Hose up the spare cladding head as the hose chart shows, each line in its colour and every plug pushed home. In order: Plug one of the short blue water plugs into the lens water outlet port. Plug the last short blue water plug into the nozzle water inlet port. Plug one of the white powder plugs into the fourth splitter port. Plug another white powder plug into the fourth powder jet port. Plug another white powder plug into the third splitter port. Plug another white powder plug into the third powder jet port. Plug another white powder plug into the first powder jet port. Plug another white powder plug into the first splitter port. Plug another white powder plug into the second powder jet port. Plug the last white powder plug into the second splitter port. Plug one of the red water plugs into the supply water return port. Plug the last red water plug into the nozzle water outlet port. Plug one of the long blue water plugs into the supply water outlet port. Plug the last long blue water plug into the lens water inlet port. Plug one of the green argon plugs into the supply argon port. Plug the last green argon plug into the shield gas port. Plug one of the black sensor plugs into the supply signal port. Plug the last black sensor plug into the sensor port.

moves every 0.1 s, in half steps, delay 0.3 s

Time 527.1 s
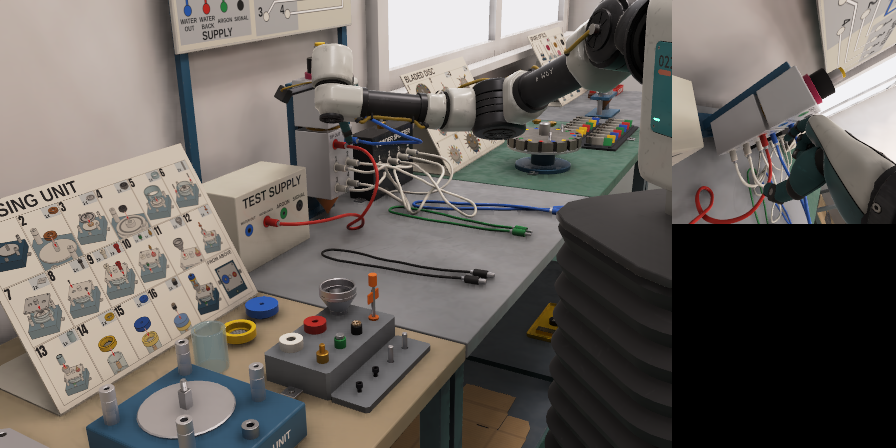C520 R501576612528589536477470592049t516503624i515591625m507544574r490540566l478540559e571561570

R501474487473450460500
R501476487475450463500
R501480490479460473500
R502484492486474483500
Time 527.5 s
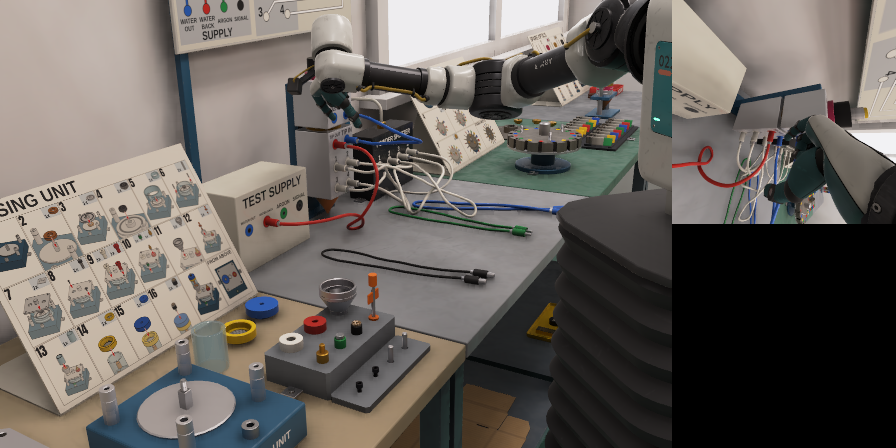C520 R500571609545583532440503580050t515503624i515591625m507544574r490540566l479539560e571553574

R502490496493486493500
hold
R503496498500500500500
hold
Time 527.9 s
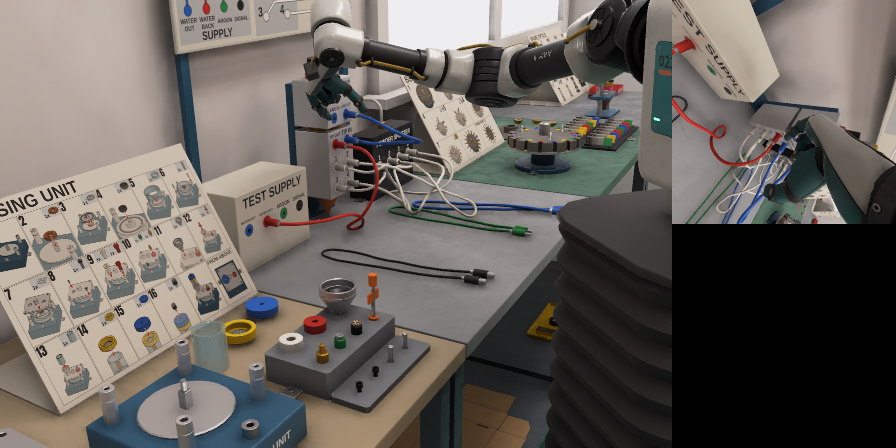C520 R501567607553578534422528556050t515503624i515591625m507544574r490540566l479539560e570548575

hold
hold
B496498495
B489493487
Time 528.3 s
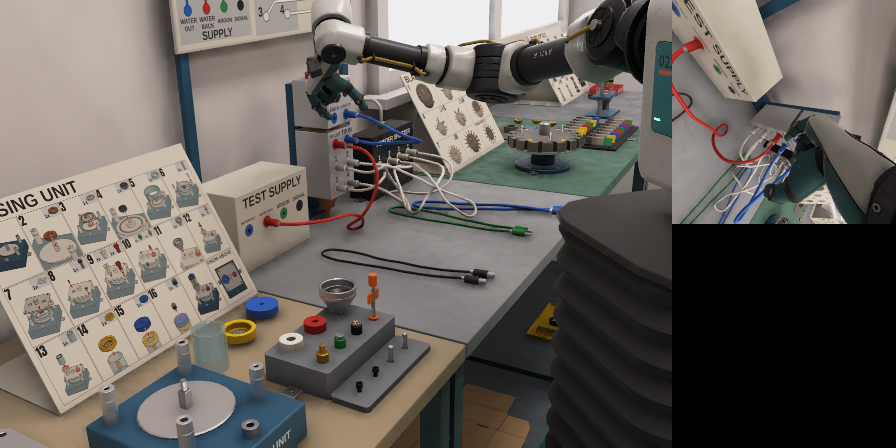C520 R501567607553577535421530554050t515503624i515591625m507544574r490540566l479539560e570547576

B481488478
B475485470
B470482464
B466480461
